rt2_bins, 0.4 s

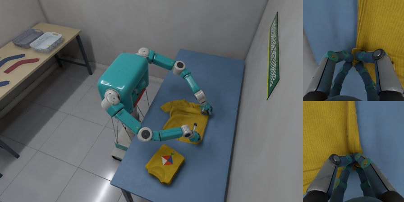R 650 -124 29, 44 34 -83, 64 -76 3, 2, tips 0 -5 121, 6 0 127, 0 10 128, -6 0 127. L 679 150 35, 50 -1 -86, -62 -70 -35, 9, tips 0 12 119, 8 0 118, 0 -10 119, -9 0 119. Base. Camera 658 -967 1383, -27 60 -75, 93 37 -4

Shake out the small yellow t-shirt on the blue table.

0 128 128 128 128 128 128 161 128 119 129 150 128 130 128 150 131 106 128 130 128 128 128 128 128 128 163 128 134 129 136 128 130 128 120 129 120 128 129 128 128 128
